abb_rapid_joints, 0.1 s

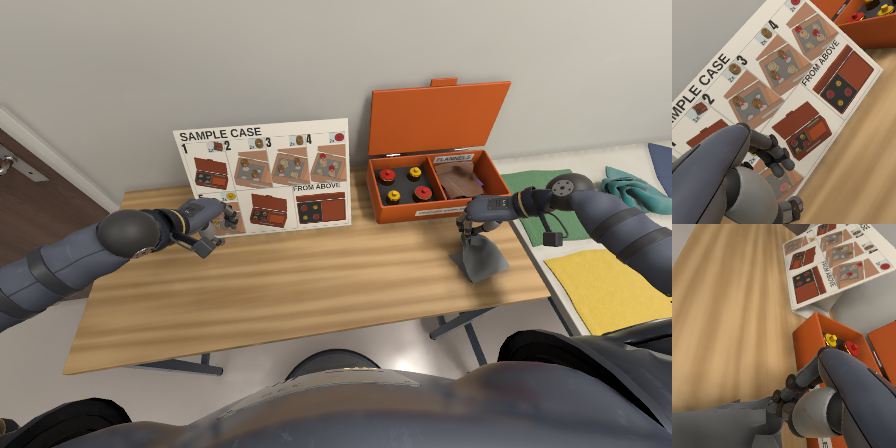R joints -9 67 -6 98 99 -60 -66, 406 -394 938, 0 1 -100, 45 89 1, 0, tips 15 48 123, 23 45 124, 6 50 125, -10 42 56, -22 42 51. L joints 36 65 -59 128 36 -53 41, 455 201 1003, 8 -3 -100, -90 43 -8, 28, tips 15 -25 124, 23 -68 126, 6 -69 125, -10 -40 66, -22 -39 59. Torso joints 830. Base. Head -8 58. Camera 118 -10 1527, 52 -7 -85, -14 -99 0
T_ROB_R: MoveAbsJ [-8.7,66.8,-5.6,97.7,99.5,-60.0,-66.2], vmax, fine, tool0;
T_ROB_R: g_MoveTo 0.0;
T_ROB_R: Set_thumb [15.4,47.8,122.6];
T_ROB_R: Set_index [23.5,44.8,123.8];
T_ROB_R: Set_middle [6.2,50.0,125.3];
T_ROB_R: Set_ring [-10.5,42.4,55.9];
T_ROB_R: Set_little [-22.1,41.7,51.0];
T_ROB_L: MoveAbsJ [36.1,64.9,-58.6,127.7,36.0,-53.5,41.3], vmax, fine, tool0;
T_ROB_L: g_MoveTo 28.1;
T_ROB_L: Set_thumb [15.3,-25.3,124.1];
T_ROB_L: Set_index [23.5,-68.2,125.5];
T_ROB_L: Set_middle [6.4,-68.5,125.4];
T_ROB_L: Set_ring [-9.8,-39.9,66.0];
T_ROB_L: Set_little [-21.7,-39.5,59.1];
Set_torso [829.8];
Set_base [0.0,0.0,0.0];
Set_head [-7.9,58.1];

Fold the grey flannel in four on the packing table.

T_ROB_R: MoveAbsJ [-11.9,69.8,-1.0,102.2,103.2,-61.2,-65.6], vmax, fine, tool0;
T_ROB_R: Set_thumb [21.1,82.9,98.9];
T_ROB_R: Set_index [16.6,28.6,114.9];
T_ROB_R: Set_middle [3.3,29.1,112.1];
T_ROB_R: Set_ring [-10.4,43.4,55.9];
T_ROB_R: Set_little [-21.7,41.7,51.0];
T_ROB_L: g_MoveTo 28.3;
T_ROB_L: Set_thumb [15.2,-25.4,124.1];
T_ROB_L: Set_index [23.3,-67.9,124.9];
T_ROB_L: Set_middle [6.0,-68.5,124.9];
T_ROB_L: Set_ring [-9.9,-40.8,65.6];
T_ROB_L: Set_little [-21.3,-39.5,58.6];
Set_base [0.1,0.0,0.0];
